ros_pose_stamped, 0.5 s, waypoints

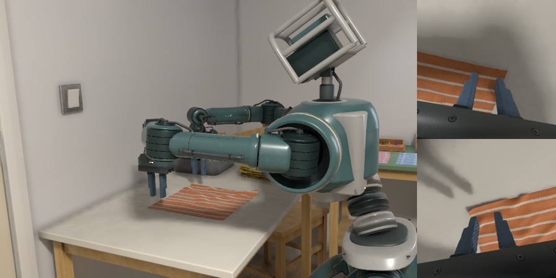R 520 -185 841, 1 -1 -100, -100 6 -1, 26. L 538 67 833, 0 1 -100, 100 -5 0, 29. Base. Camera -169 1098 1237, 44 -88 -19, -90 -44 -4
right_pose: {position: {x: 0.5201, y: -0.1849, z: 0.8408}, orientation: {x: 0.687, y: -0.726, z: 0.004, w: 0.000}}
right_gripper: {position: 0.0260}
left_pose: {position: {x: 0.5375, y: 0.0667, z: 0.8333}, orientation: {x: -0.723, y: -0.691, z: -0.003, w: 0.005}}
left_gripper: {position: 0.0285}
base: {forward: 0.0000, left: 0.0000, turn_left: 0.000}

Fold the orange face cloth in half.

right_pose: {position: {x: 0.5417, y: -0.1825, z: 0.8154}, orientation: {x: 0.685, y: -0.728, z: 0.003, w: 0.000}}
left_pose: {position: {x: 0.5583, y: 0.0651, z: 0.8055}, orientation: {x: -0.725, y: -0.688, z: -0.003, w: 0.005}}
